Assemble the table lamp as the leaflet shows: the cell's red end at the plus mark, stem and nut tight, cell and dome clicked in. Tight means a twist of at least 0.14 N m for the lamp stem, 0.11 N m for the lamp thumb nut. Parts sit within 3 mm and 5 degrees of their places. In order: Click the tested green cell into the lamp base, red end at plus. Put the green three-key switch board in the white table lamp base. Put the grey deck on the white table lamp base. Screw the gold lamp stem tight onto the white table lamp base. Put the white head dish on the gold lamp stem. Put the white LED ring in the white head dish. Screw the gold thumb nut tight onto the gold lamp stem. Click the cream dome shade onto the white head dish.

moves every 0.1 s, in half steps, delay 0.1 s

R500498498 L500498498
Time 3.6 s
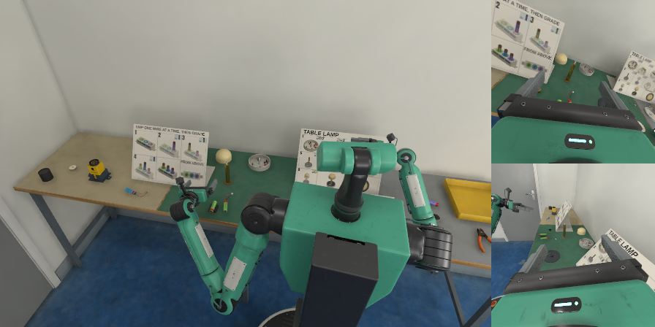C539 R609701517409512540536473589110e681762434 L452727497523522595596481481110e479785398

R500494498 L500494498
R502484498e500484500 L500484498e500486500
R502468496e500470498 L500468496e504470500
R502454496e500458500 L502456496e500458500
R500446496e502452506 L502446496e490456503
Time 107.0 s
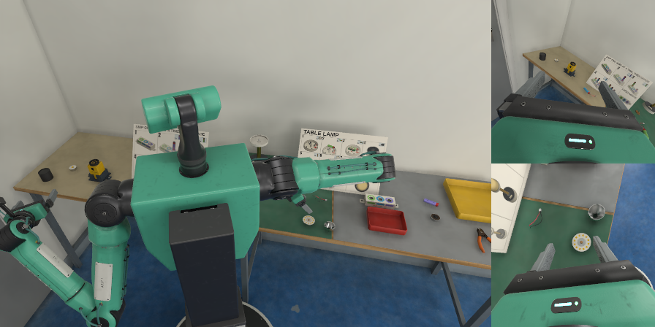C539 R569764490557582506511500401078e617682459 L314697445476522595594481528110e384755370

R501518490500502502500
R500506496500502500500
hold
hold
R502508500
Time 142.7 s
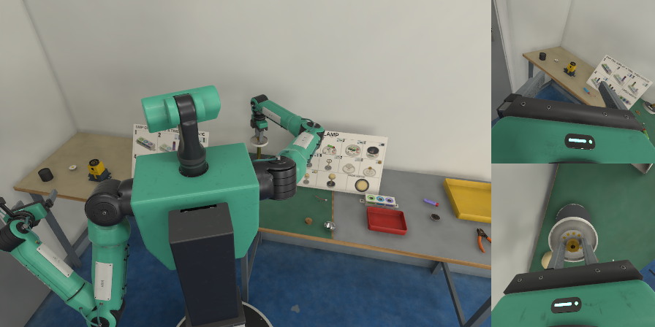C539 R518739596500600503545503411034e566683515 L314697445476522595594481528110e384755370

R500498498500394500500
R500498498502394500500
R500496498502394500500
R502498498500394500500
R500498498500394500500
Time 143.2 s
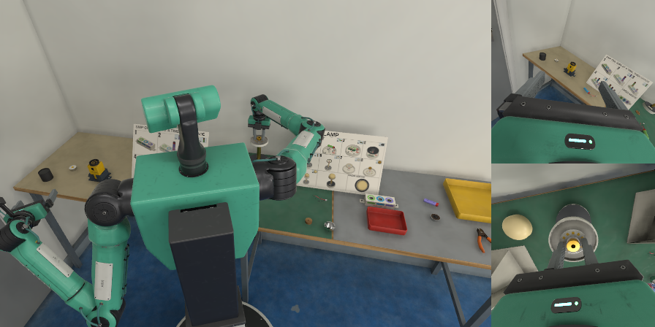C539 R518738596500600503599501486034e567681516 L314697445476522595594481528110e384755370

R500498498502396500500
R500498496502394500500
R500498496500394500500
R500498498500394500500
R500498500500396500500
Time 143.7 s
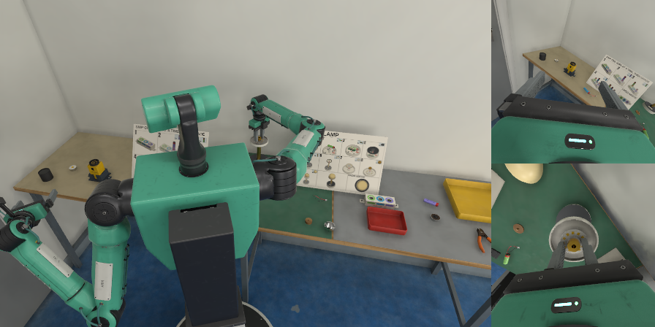C539 R518739596500600502560498580034e567680516 L314697445476522595594481528110e384755370

R502498498502394500500
R500496498502394500500
R500496498500396500500
R500498498500394500500
R500500496500394500500
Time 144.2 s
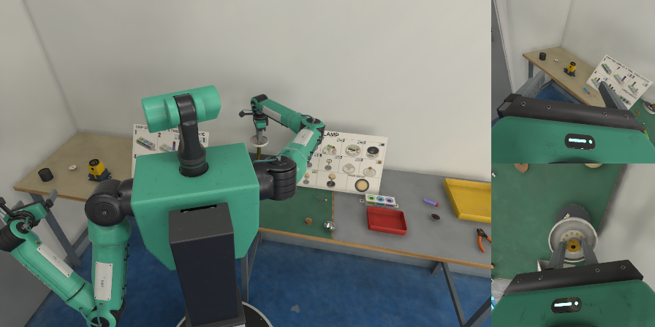C539 R518738597500600502476498597034e567678516 L314697445476522595594481528110e384755370

R502498496500402498500
R502498498500438498500
hold
hold
R500496498500500502466
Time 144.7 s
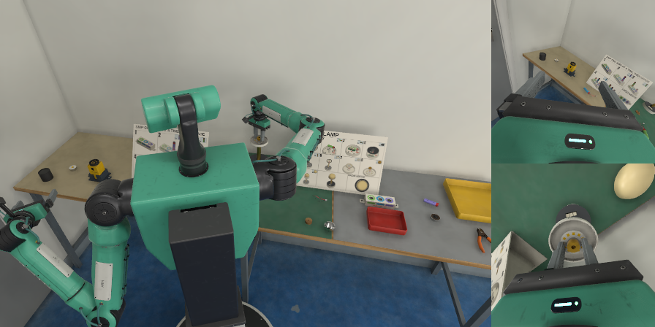C539 R518739596500600502428499569034e567678516 L314697445476522595594481528110e384755370

hold
R500498498
hold
R500498498502508500500
R500500498500544500500
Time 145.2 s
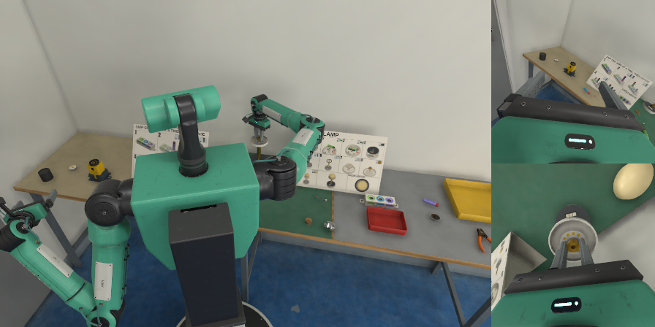C539 R518738596500600502428498569023e567678516 L314697445476522595594481528110e384755370

R500500498500582500500
R500500498500602500500
R500500496500604500500
R502502496500606500500
R502502496500606500500
